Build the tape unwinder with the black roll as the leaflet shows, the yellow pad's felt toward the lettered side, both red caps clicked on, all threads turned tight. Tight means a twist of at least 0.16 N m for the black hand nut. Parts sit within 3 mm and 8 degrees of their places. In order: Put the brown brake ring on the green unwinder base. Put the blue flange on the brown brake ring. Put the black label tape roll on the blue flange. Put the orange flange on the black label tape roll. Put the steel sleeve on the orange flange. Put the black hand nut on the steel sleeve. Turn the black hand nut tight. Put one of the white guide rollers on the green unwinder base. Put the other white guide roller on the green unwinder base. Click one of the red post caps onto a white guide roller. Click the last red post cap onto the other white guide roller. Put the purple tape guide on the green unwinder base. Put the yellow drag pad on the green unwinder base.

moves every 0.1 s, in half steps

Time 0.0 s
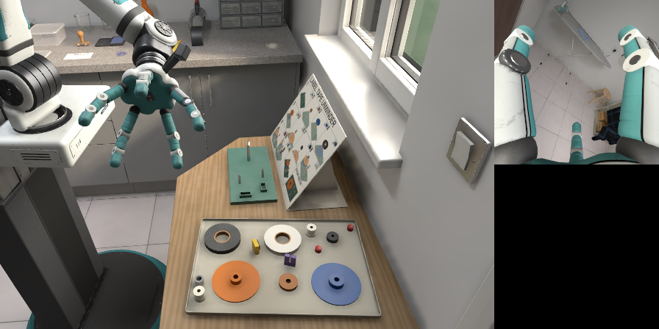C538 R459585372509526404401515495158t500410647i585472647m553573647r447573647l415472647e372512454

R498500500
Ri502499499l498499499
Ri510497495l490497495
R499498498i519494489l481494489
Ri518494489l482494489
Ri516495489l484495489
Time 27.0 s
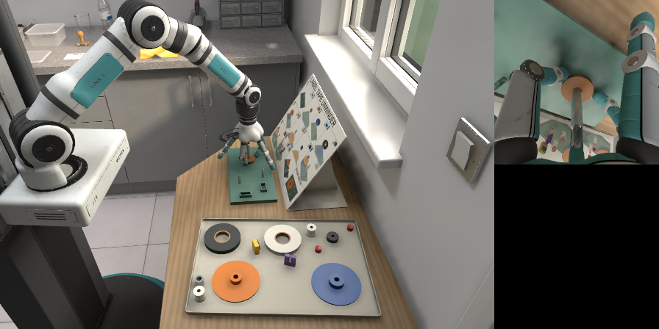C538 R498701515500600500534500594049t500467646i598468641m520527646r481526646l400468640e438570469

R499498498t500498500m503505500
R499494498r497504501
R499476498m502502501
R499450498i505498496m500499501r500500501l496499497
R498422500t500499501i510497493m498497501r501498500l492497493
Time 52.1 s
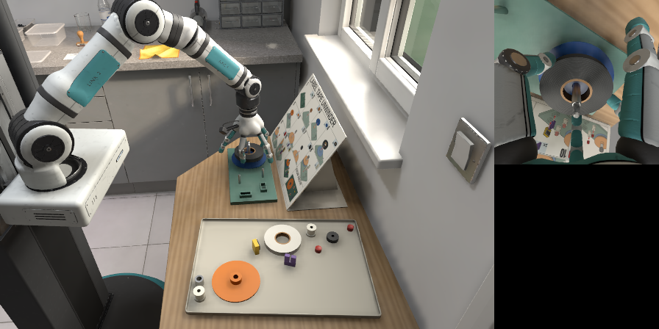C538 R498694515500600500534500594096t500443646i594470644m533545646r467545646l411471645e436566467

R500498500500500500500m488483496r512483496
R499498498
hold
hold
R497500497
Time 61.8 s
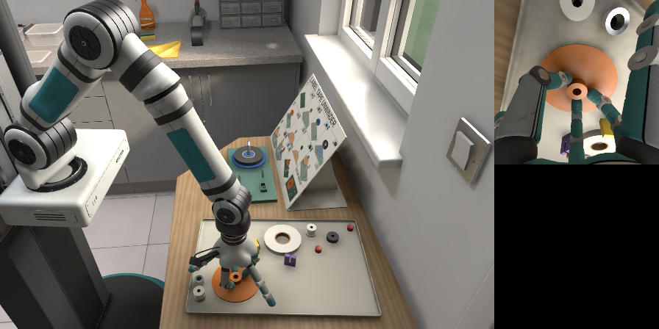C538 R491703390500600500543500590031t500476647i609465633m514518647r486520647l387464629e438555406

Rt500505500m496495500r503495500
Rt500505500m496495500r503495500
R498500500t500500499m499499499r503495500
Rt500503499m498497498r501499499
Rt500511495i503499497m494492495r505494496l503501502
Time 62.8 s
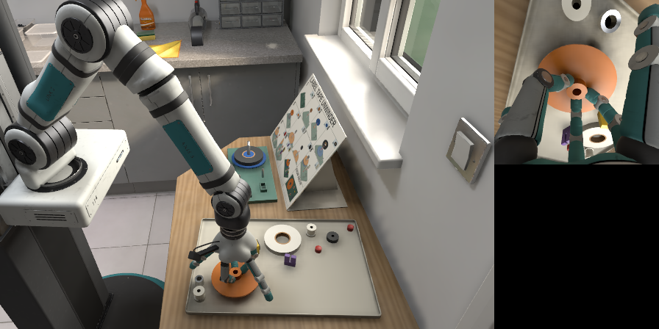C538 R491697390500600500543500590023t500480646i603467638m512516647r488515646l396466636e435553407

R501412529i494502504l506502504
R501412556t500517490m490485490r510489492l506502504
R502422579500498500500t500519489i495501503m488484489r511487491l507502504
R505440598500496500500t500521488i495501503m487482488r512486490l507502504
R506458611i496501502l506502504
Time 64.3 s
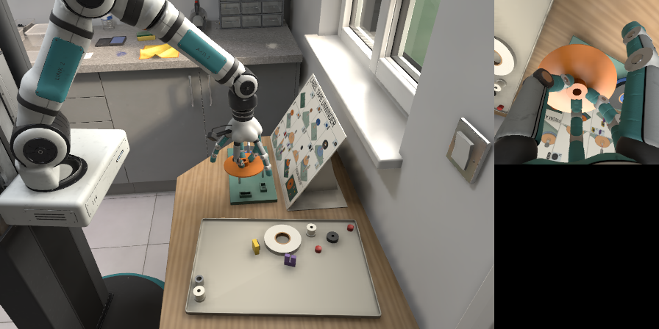C538 R496671473500600499537501593023t500480646i589471645m512516647r488515646l411471645e422544441

R505490616502496500500
R505490616
R505494616502496499500
R505498616
R505508606
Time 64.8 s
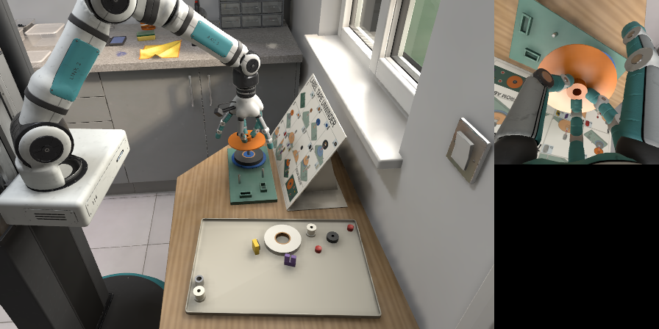C538 R497670505500600500535500594023t500480646i589471645m512516647r489515646l411471645e426551455

R503520589500498500500r513486489
R501532556
R500536527
R499524506
hold
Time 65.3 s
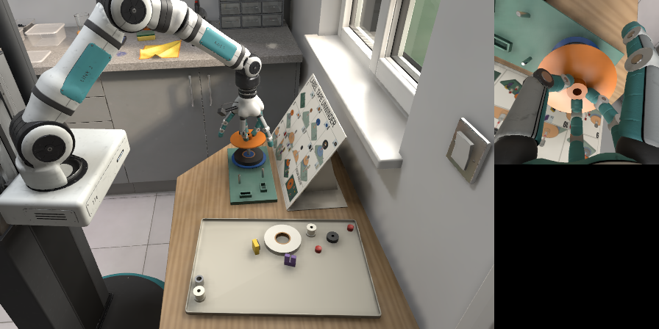C538 R498678515500600499534501594023t500480646i589471645m512516647r489515646l411471645e431558463

hold
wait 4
R499496498
hold
Rt500520488m487481487r513487490
hold
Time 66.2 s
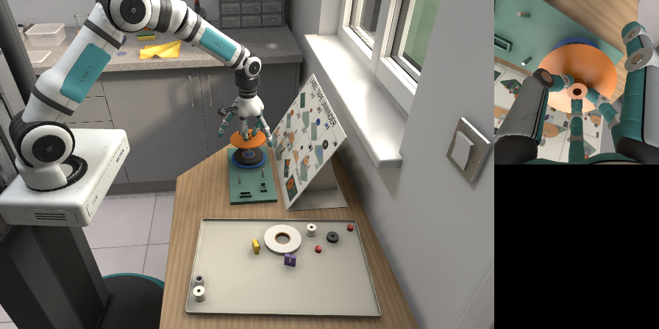C538 R498677515500600500534500594023t500480646i589471645m512516647r489516646l411471645e431558463

hold
R500496498502500500500
R501496496505500505500
R501500496505500505500
R500506498
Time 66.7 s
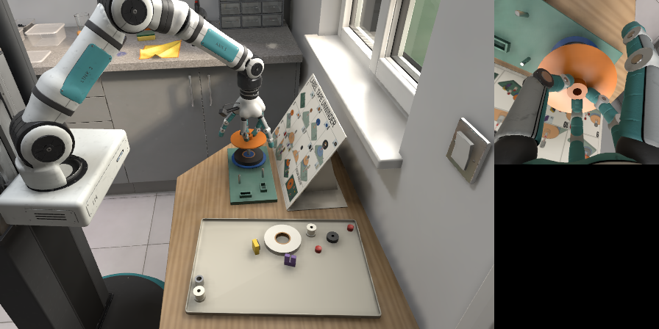C538 R499678515497600502534499594023t500480646i589471645m513516647r489516646l411471645e432559463

R498508500
R497510497
R497510497
R499510498
R498508500
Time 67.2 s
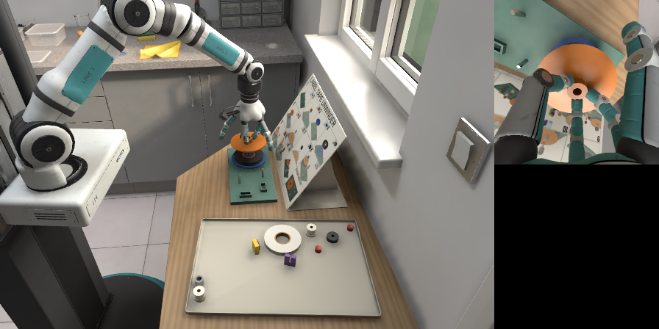C538 R499681515497600502534499594023t500480646i589471645m513516647r489516646l411471645e433560463

R499508498
R499508498
R499510498
R498510500t501520488m485482486
R496508499
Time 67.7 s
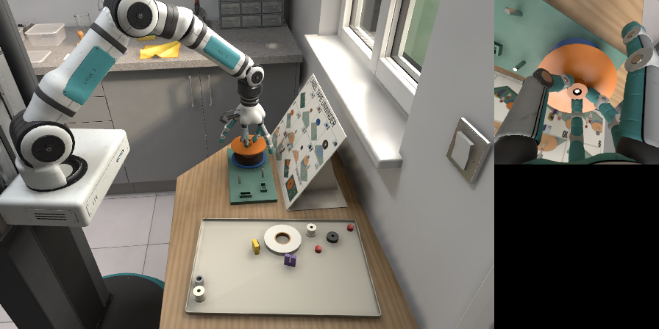C538 R499684515497600502534499594023t500480646i589471645m512516647r489516646l411471645e434561464

R496508499
R499508498
R499510498
R499508498
R499508498
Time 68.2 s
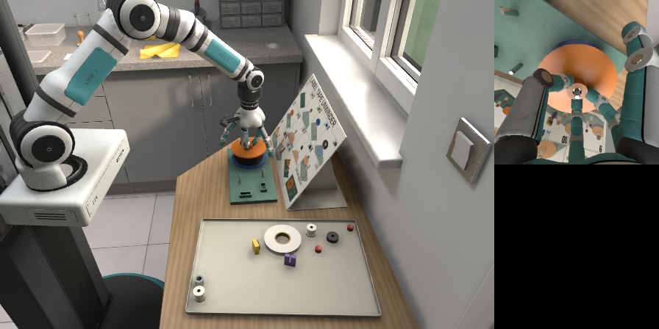C538 R498687515497600502534499594023t500480646i589471645m512516647r489516646l411471645e435563465

R498508500
R498510500
R499510498
R499510498
R499508498
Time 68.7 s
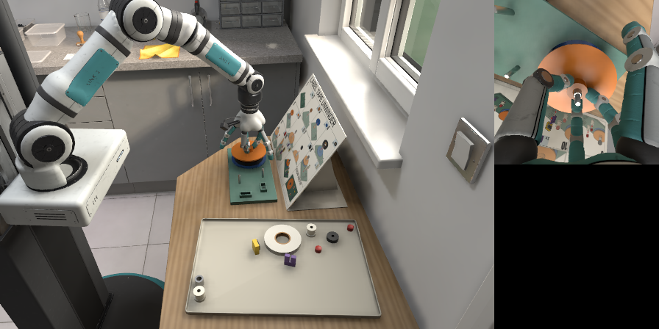C538 R499690515497600502534499594023t500480646i589471645m512516647r489516646l411471645e436564466

R498508500
R498508500
R496510499
R499508498
R499504498
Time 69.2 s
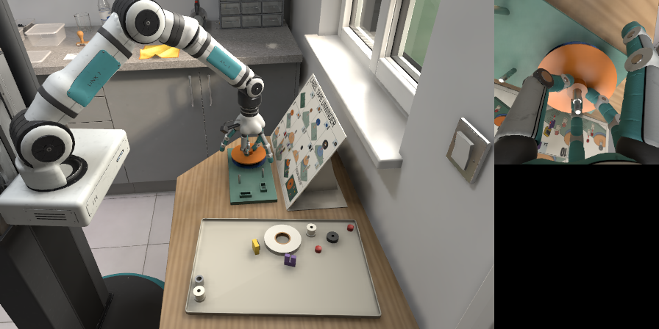C538 R498693515497600502534499594023t500480646i589471645m512516647r489516646l411471645e437566466

R499500498
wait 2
Rt501511494m492489493r507493495
Rt500501500m499499500r501499500
Rt500499500m500501500r500501500
Rr500501500
Rt500500499m500500499r500501499
Rt500499499m501501499
Rt500496500m503503500r498504500
Rt500494500i511496494m504505500r496505500l488496493
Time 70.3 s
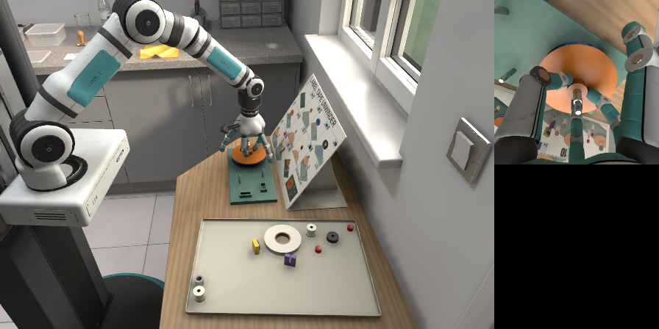C538 R499693515497600502534499594030t500476646i589471645m514519647r487518646l411471645e437566466

Rt500493500i516495491r496506500l483494489
Ri518494488r496505500l482494488
R498488500t500496501m500501500r499501501l487495490
R498466500t500499501i509497492m499500500r499501501l490497492
R498438493t500505499i506498494m496496498r502497499l496499496
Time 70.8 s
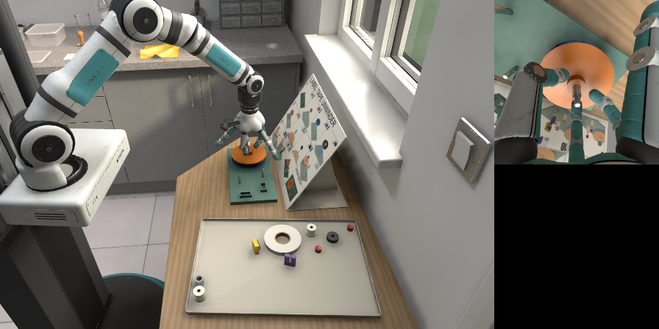C538 R498689515497600502534499594041t500470647i608465634m516522647r483523647l389464631e436565466

R496414485t500501500i507498494m499499500r501499500l497499497
R489412460503502495500t500502499m499499499r501498499
R480432423509502488500t500506498i501500499m498496498r503495498l501500501
R471458392511504480500t500501500i502499498m501501500r500500501l499500500
R468478379512504476500r499501501
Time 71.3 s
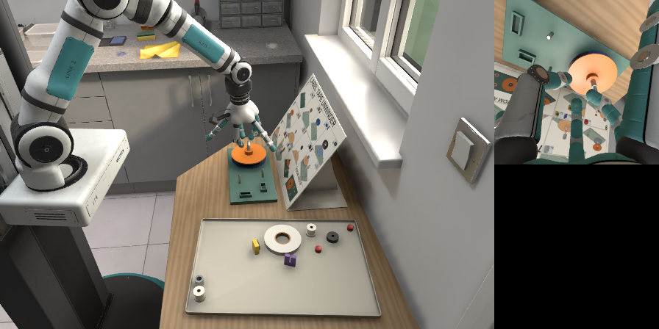C538 R494672497508599509535489593033t500475645i611464631m514519645r485520646l387464629e424548452

R466492377512504474500i503499497
R468500377510504476500t500499501
R468502379506506477500i501500499
R468504379501506478500
R466506378498506483500i502499498
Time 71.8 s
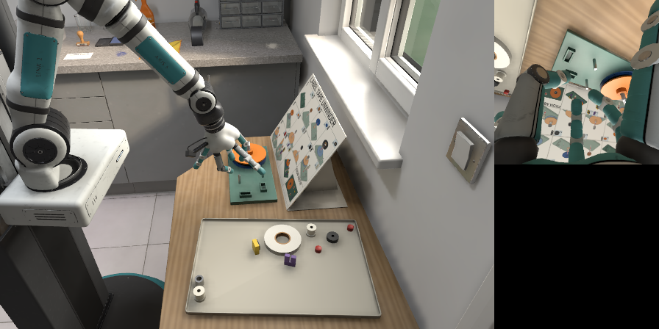C538 R487673465530594514535475590037t500473647i611464631m515521646r484522647l387464629e407536435

R468508379493506488500
R470508377491506494500
R470510377489506502500i501500499
R472510378487508509500
R474512378486508515500
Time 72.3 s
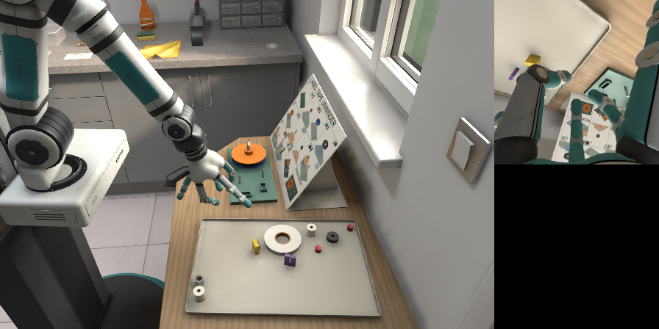C538 R479675434531595505540482590037t500473647i613463629m515521646r484522647l387464629e400534426

R474512376487506519500
R474514376490506524500
R474518376493506527500
R474524378497506530500
R476534385499504529500
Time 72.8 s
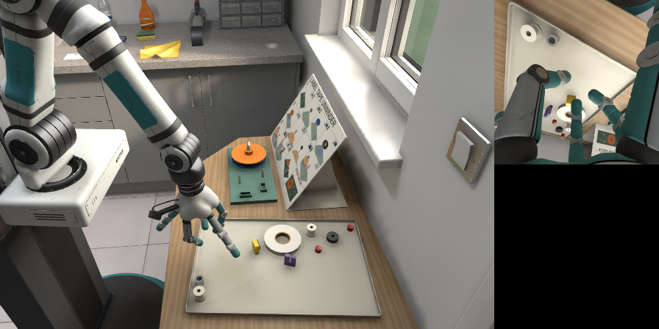C538 R471681402509600499546496589037t500473647i613463629m515521646r484522647l387464629e406535418

R479546400501504523500
R483552424501504515500
R490552458
R496540483500500502500
R499520496
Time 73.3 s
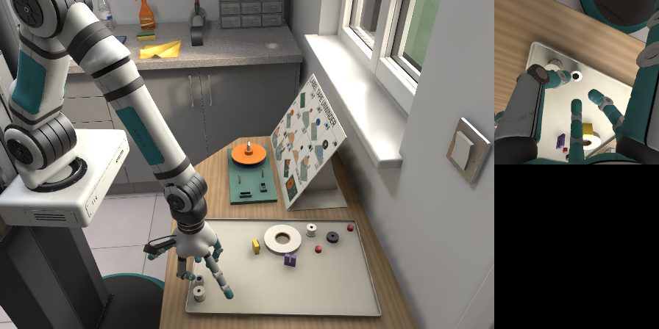C538 R468693388500600501548499588037t500473647i613463629m515521646r484522647l387464629e420542408

hold
hold
hold
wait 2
R498500500
hold
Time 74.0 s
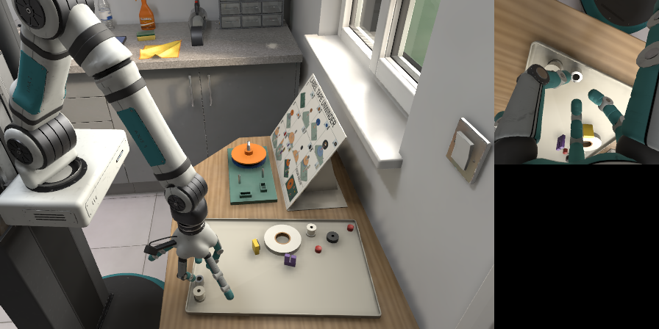C538 R468693388500600500548500588037t500473647i613463629m515521646r484522647l387464629e421543408

hold
hold
R498522500500504500500t500503500m499498501r502497500
R497546497500510500500t500502499m500499500r501498499
R497552497t500509496i497501503m496494497r505493497l502500502
R499542498t500502500i499500500m498498500r502498500l500499500
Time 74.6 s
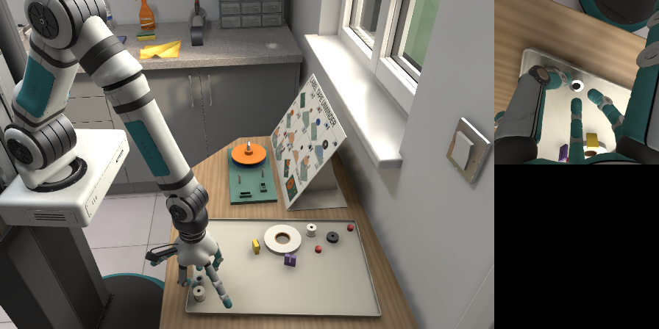C538 R468701388500600500552500586031t500477646i613463629m515520646r486519646l387464629e427547405

R498522500t500503499i499500501m497497499r502497499l501500500
R498506500t500508496i497501502m495493496r505494496l502501502
Rt500498501i501500499m501501501r499501501l499500499
Rt500503499i499501501m498498499r502498499l499500499
Rt500506498i495502504m497495498r503496498l502501501
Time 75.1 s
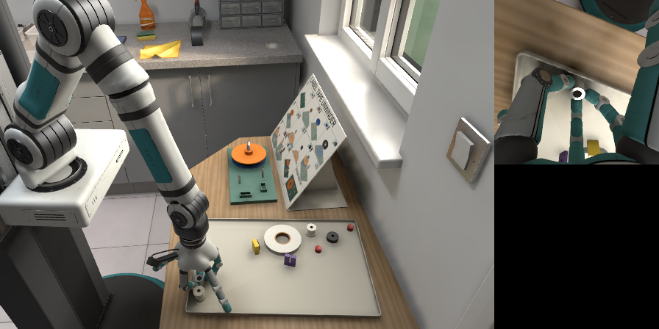C538 R468704388500600500552500586023t500480645i611464631m512516645r488516645l390464632e429549404

Rt500515492m492488493r508489493l504501504
Rt500516490i494502505m491487491r509487491l505502504
Rt500516490i494502505m490487491r509488492l504501503
R498494500i494502504l504501503
R498474501t500515491i494502504l506502504
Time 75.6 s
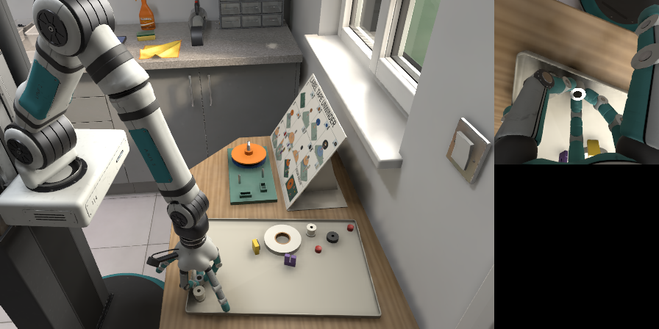C538 R468704388500600500552500586016t500485643i602467638m510514644r490513643l397467638e429549404

R499450504i493502504
R503426515i493502504r509489492l503501502
R505412530i493502504l503501502
R513412557500498502500i494502503r510489492l503501502
R519424583500496502500i495502503
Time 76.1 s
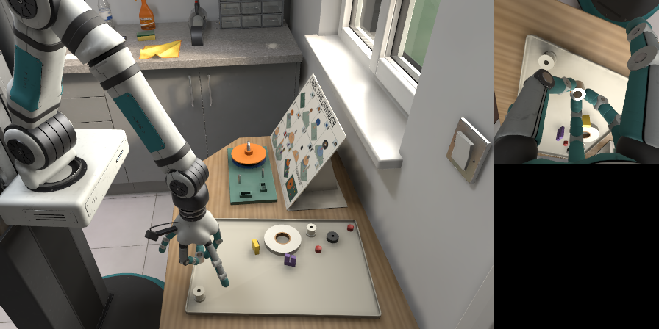C538 R470685395500600500551500586016t500485643i593470643m510514644r490513643l403469642e414539413

R523444602500494500500
R525460611502494500500
R527476618502494500500
R529484620502494500500
R529490620502494500500
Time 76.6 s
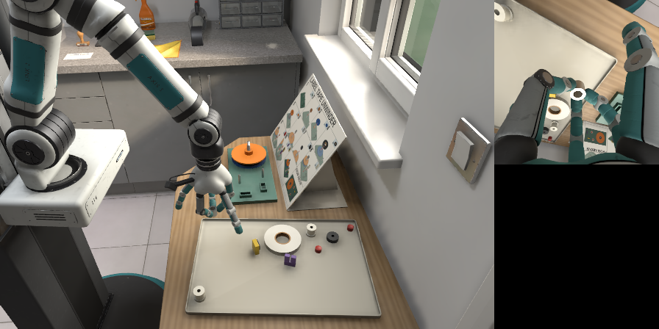C538 R477675424500600499547501588016t500485643i590471645m510514644r491513644l405469643e409536424

R527490618502494499500
R527492618502494499500
R527490620
R527490620502496500500
R527490620502494500500
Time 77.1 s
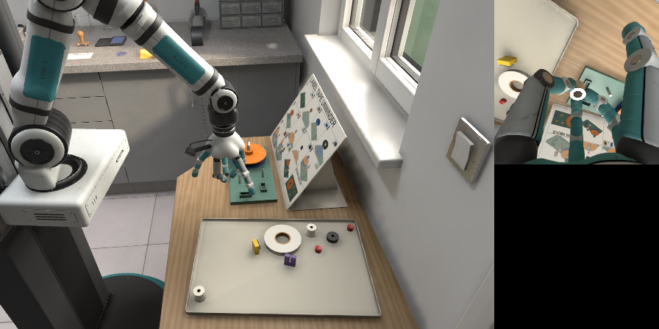C538 R484672456500600499543501590016t500485643i590471645m510514644r491513644l405469643e414539435

R529492618502494500500
R529492618502494499500
R527490620502494499500
R527490620502494500500
R527494618502494500500r510490492
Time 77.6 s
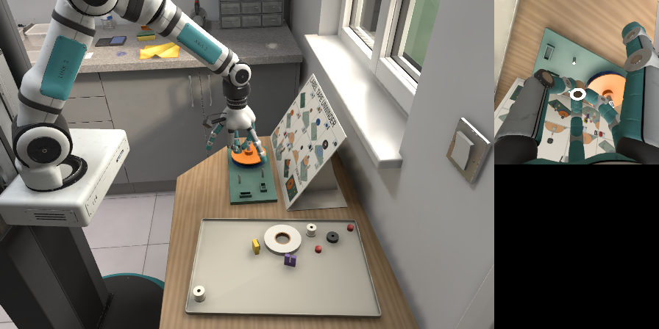C538 R492670488500600499538501593016t500485643i590471645m510514644r491513644l405469643e422545448

R528500616502494499500
R524510607502496499500
R519520593502496500500
R512532561t500514491m489487490
R506536528502498499500
